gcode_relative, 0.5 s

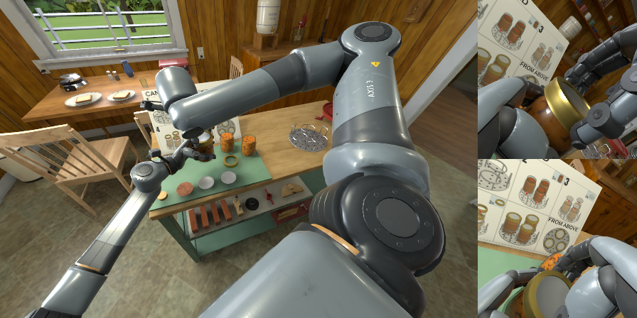R 530 -206 231, 0 1 -100, 68 -73 -1, 64, tips 19 6 124, 27 86 125, 6 86 124, -14 42 56. L 517 -225 178, -45 -89 -11, -90 44 4, 77, tips 17 0 124, 28 -95 125, 6 -92 125, -17 -95 121. Base. Head -37 46. Camera 115 -49 564, 55 -42 -72, -60 -80 0

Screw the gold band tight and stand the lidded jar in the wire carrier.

T1 G91 G1 X0.0 Y0.0 Z0.0 A0.0 B0.0 C0.0 S48.9
T1 M100 (thumb) -1.2 -0.8 0.0
T2 G91 G1 X4.0 Y7.7 Z1.1 A0.5 B0.6 C0.0 S88.0
T2 M100 (thumb) -0.3 2.1 0.2
T2 M100 (index) 0.2 0.2 0.5
T2 M100 (middle) 0.0 -3.9 -0.6
T2 M100 (ring) -0.1 -0.7 0.1
